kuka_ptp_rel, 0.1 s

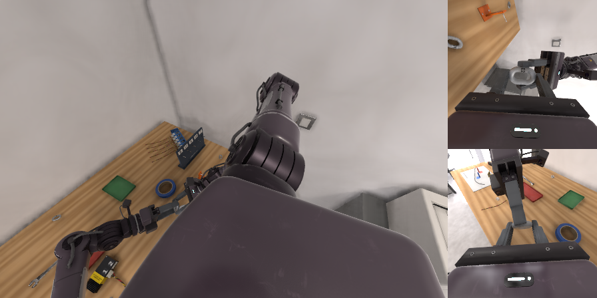R joints 24 89 -95 126 25 3 41, 335 -207 227, 62 59 -52, 72 -69 6, 40. L joints 36 -4 -45 51 -83 1 75, 344 -195 230, -51 -78 -37, -32 -23 92, 58. Torso joints 931. Base. Camera 83 -75 838, 24 -60 -76, -93 -37 0

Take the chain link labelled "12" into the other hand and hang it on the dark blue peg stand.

R: GRIP(26.0)
L: GRIP(84.9)
